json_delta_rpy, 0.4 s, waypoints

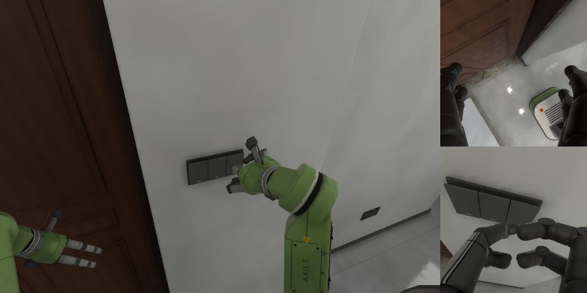R 539 -248 1362, 91 2 -42, 13 -96 23, 0, tips 0 0 147, 18 11 109, -18 11 109, -18 -11 109. L 639 230 1104, 34 -26 -91, -52 -85 5, 126, tips 18 74 147, 18 -74 147, -18 -74 147, -18 74 147. Camera 118 -32 1712, 80 -30 -52, -36 -93 0

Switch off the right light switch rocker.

{"right": {"position": {"x": 12.1, "y": -6.3, "z": -2.5}, "index": {"index_x": 0.0, "index_y": 0.4, "index_z": 0.0}, "middle": {"middle_x": 0.0, "middle_y": 0.1, "middle_z": 0.5}, "ring": {"ring_x": 0.0, "ring_y": -0.1, "ring_z": 0.5}}, "left": {"position": {"x": -0.2, "y": 0.1, "z": 0.1}, "rotation": {"roll": 0.0, "pitch": -0.1, "yaw": 0.0}}}
